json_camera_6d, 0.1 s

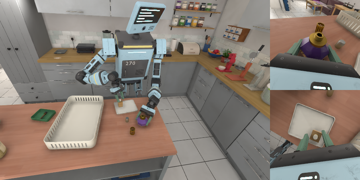R -123 80 1048, 24 91 34, -62 41 -67, 45. L 52 237 930, -51 73 -46, -85 -34 40, 80. Base. Camera 744, 6 -82 -57
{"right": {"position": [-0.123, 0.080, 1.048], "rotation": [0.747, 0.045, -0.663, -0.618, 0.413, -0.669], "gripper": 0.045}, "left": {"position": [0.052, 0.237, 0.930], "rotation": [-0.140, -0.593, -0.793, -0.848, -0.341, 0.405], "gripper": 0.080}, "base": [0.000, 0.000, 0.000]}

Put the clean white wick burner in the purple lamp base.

{"right": {"position": [-0.123, 0.080, 1.048], "rotation": [0.747, 0.052, -0.662, -0.619, 0.417, -0.666], "gripper": 0.011}, "left": {"position": [0.052, 0.237, 0.930], "rotation": [-0.142, -0.592, -0.793, -0.848, -0.340, 0.405], "gripper": 0.070}, "base": [0.000, 0.000, 0.000]}
